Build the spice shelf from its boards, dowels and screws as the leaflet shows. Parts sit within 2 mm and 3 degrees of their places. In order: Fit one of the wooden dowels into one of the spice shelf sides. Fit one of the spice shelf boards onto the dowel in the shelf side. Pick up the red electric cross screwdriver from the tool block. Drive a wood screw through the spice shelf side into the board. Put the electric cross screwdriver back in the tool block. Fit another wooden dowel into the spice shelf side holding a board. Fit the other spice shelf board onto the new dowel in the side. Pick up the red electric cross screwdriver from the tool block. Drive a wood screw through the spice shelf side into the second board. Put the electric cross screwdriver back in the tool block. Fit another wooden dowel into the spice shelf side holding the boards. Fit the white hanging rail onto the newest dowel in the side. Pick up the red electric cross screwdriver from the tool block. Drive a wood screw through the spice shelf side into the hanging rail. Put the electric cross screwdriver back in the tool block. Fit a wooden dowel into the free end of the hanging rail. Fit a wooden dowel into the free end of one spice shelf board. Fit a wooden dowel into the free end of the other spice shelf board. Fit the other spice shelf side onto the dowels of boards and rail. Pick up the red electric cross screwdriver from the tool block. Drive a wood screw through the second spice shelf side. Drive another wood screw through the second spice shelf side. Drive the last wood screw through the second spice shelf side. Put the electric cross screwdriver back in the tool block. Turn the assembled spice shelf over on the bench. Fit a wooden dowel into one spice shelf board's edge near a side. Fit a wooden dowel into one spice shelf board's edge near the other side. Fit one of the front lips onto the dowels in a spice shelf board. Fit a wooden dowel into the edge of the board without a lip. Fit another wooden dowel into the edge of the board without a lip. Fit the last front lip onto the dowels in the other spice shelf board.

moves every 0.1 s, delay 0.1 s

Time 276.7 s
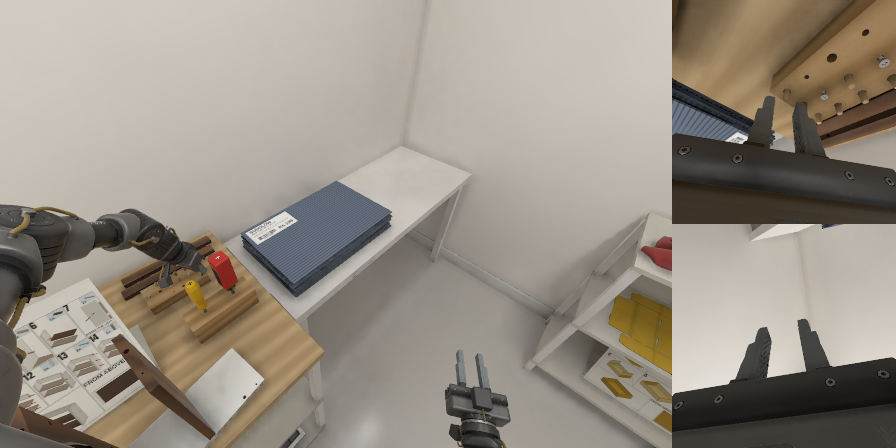C542 R576668322521500598402500521032e600642216 L388681394509594534404500526022e380576322 E512542

L499506500
hold
hold
L501500500500500500478
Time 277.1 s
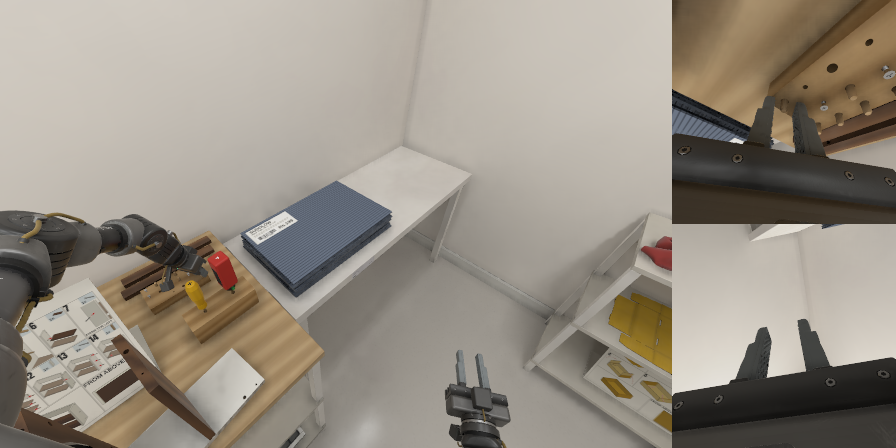C542 R576668322521500598402500521032e600642216 L387685394509594534403500526022e381579322 E512542

hold
hold
hold
hold
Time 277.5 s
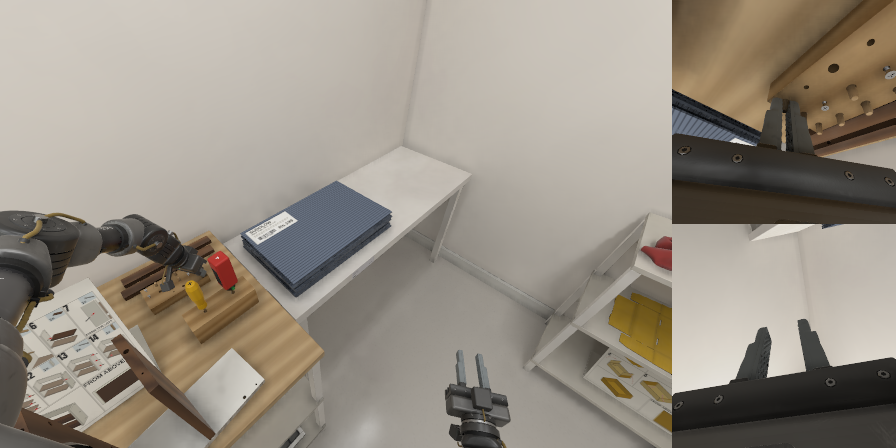C542 R576668322521500598402500521032e600642216 L388685394509594534403500526007e381579322 E512542

hold
hold
hold
hold
